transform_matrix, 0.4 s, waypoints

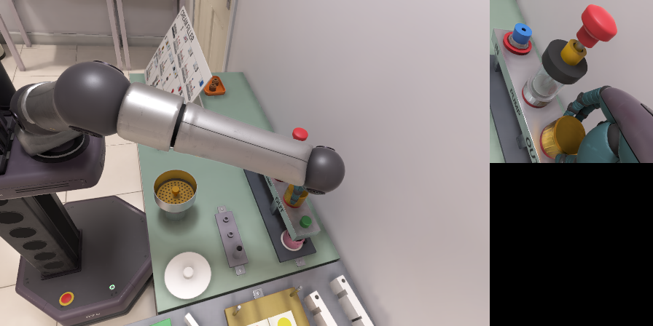R 606 -292 944, -1 0 -100, 79 62 -1, 43, tips 13 17 124, 25 75 125, 7 75 125, -10 41 58, -21 40 53. Base. Camera 258 -582 1476, 34 56 -75, 93 -31 19
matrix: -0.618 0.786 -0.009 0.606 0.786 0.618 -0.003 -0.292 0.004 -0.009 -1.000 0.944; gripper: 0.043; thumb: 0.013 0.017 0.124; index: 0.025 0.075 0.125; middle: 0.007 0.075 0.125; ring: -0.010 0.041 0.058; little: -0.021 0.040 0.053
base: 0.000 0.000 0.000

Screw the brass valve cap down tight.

matrix: -0.108 0.994 0.000 0.605 0.994 0.108 -0.002 -0.292 -0.002 0.000 -1.000 0.943; gripper: 0.029; thumb: 0.021 0.066 0.104; index: 0.022 0.050 0.118; middle: 0.006 0.050 0.116; ring: -0.011 0.042 0.056; little: -0.021 0.040 0.052
base: 0.000 -0.001 0.000
